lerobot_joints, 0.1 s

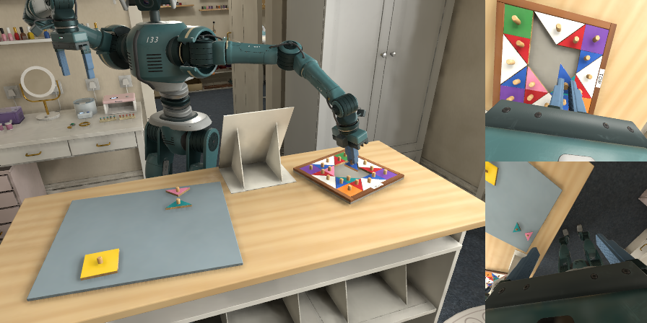R joints 118 10 -91 84 -63 97 -105, 416 18 405, 0 0 -100, 0 -100 0, 110. L joints 93 119 -118 63 -98 69 101, -7 784 90, -26 15 -95, 48 88 1, 10. Torso joints 486. Base. Camera 1074 1006 613, -76 -47 -45, -51 86 -4
{"right_j1.pos": 118.3, "right_j2.pos": 10.2, "right_j3.pos": -90.8, "right_j4.pos": 83.5, "right_j5.pos": -62.6, "right_j6.pos": 97.1, "right_j7.pos": -105.1, "right_grip.pos": 100, "left_j1.pos": 93.2, "left_j2.pos": 119.1, "left_j3.pos": -118.3, "left_j4.pos": 63.1, "left_j5.pos": -97.9, "left_j6.pos": 68.6, "left_j7.pos": 100.9, "left_grip.pos": 10, "t1.pos": 485.6, "forward.pos": 0.0, "left.pos": 0.0, "turn_left.pos": 0.0}

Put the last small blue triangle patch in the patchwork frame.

{"right_j1.pos": 118.5, "right_j2.pos": 10.1, "right_j3.pos": -90.7, "right_j4.pos": 83.3, "right_j5.pos": -62.5, "right_j6.pos": 97.3, "right_j7.pos": -105.2, "right_grip.pos": 100, "left_j1.pos": 92.0, "left_j2.pos": 126.0, "left_j3.pos": -118.8, "left_j4.pos": 64.9, "left_j5.pos": -98.0, "left_j6.pos": 65.4, "left_j7.pos": 96.4, "left_grip.pos": 0, "t1.pos": 483.4, "forward.pos": -0.2, "left.pos": -0.1, "turn_left.pos": 0.0}
